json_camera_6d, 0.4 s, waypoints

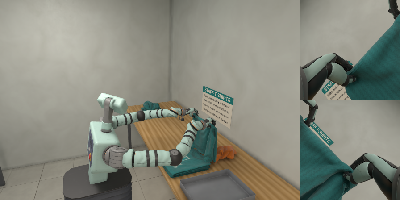R 444 185 1432, 62 53 58, 58 -81 13, 1, tips 16 35 103, 13 49 105, 4 47 104. L 374 128 1611, 70 58 42, -65 76 4, 3, tips 9 -29 104, 19 -43 105, 3 -47 107. Base. Camera 960, -1 -95 -31
{"right": {"position": [0.444, 0.185, 1.432], "rotation": [-0.531, -0.255, 0.808, 0.578, -0.806, 0.126], "gripper": 0.001, "thumb": [0.016, 0.035, 0.103], "index": [0.013, 0.049, 0.105], "middle": [0.004, 0.047, 0.104]}, "left": {"position": [0.374, 0.128, 1.611], "rotation": [0.295, 0.297, -0.908, -0.653, 0.757, 0.036], "gripper": 0.003, "thumb": [0.009, -0.029, 0.104], "index": [0.019, -0.043, 0.105], "middle": [0.003, -0.047, 0.107]}, "base": [0.000, 0.000, 0.000]}

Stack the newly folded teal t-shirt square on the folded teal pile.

{"right": {"position": [0.332, 0.288, 1.423], "rotation": [-0.530, -0.257, 0.808, 0.594, -0.793, 0.137], "gripper": 0.000, "thumb": [0.016, 0.052, 0.094], "index": [0.016, 0.033, 0.098], "middle": [0.004, 0.042, 0.101]}, "left": {"position": [0.263, 0.230, 1.603], "rotation": [0.292, 0.295, -0.910, -0.672, 0.740, 0.024], "gripper": 0.000, "thumb": [0.015, -0.054, 0.093], "index": [0.016, -0.027, 0.098], "middle": [0.004, -0.035, 0.100]}, "base": [0.000, 0.000, 0.000]}
